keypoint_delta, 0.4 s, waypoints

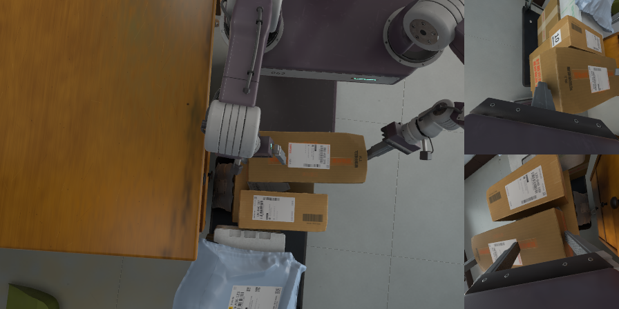R 104 1115 82, 35 91 -22, -93 37 4, 110. L 438 1160 99, -53 78 -34, -84 -43 32, 0. Camera 1704, 1 100 9, 100 -1 0

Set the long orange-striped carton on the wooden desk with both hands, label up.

R503457500504495500507501500 L499457501490496504497500500
